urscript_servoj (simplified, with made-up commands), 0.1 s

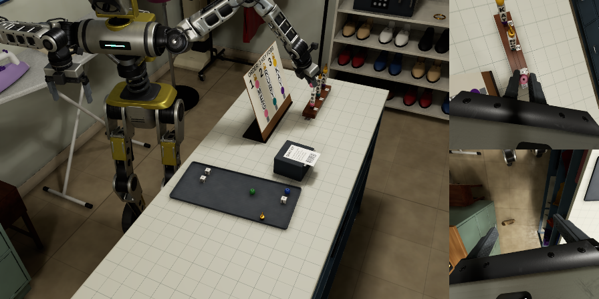R joints 118 29 -94 110 -64 91 -100, 357 -69 332, 0 0 -100, 0 100 0, 110. L joints 24 129 -114 89 -57 20 80, -128 719 157, -33 33 -89, 71 70 0, 19. Torso joints 471. Base. Camera 1460 680 1113, -75 -16 -64, -18 98 -4
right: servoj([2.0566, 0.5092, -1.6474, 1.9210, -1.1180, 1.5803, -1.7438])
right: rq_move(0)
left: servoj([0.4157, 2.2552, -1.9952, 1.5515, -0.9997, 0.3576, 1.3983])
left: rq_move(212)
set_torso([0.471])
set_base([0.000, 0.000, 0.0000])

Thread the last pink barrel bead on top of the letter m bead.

left: servoj([0.4331, 2.2533, -2.0034, 1.5360, -0.9959, 0.3668, 1.3842])
left: rq_move(226)
